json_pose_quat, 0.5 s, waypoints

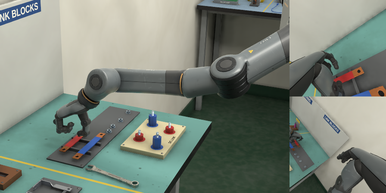R 494 -155 453, 0 0 -100, 100 0 0, 96, tips 17 -13 122, 29 106 124, 6 107 125, -18 107 121. L 768 230 40, 1 -1 -100, -99 12 -1, 19, tips 17 -22 108, 26 -71 109, 6 -44 75, -13 -40 67. Camera 445 1500 719, 8 -92 -39, -100 -9 2
{"right": {"position": [0.494, -0.155, 0.453], "rotation": [0.000, -0.707, -0.707, 0.000], "gripper": 0.096, "thumb": [0.017, -0.013, 0.122], "index": [0.029, 0.106, 0.124], "middle": [0.006, 0.107, 0.125], "ring": [-0.018, 0.107, 0.121]}, "left": {"position": [0.768, 0.230, 0.040], "rotation": [0.000, 0.662, -0.749, 0.004], "gripper": 0.019, "thumb": [0.017, -0.022, 0.108], "index": [0.026, -0.071, 0.109], "middle": [0.006, -0.044, 0.075], "ring": [-0.013, -0.040, 0.067]}}

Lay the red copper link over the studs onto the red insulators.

{"right": {"position": [0.495, -0.156, 0.453]}, "left": {"position": [0.768, 0.229, 0.015], "gripper": 0.013, "thumb": [0.017, -0.026, 0.108], "index": [0.026, -0.067, 0.109], "middle": [0.006, -0.044, 0.076], "ring": [-0.013, -0.040, 0.068]}}
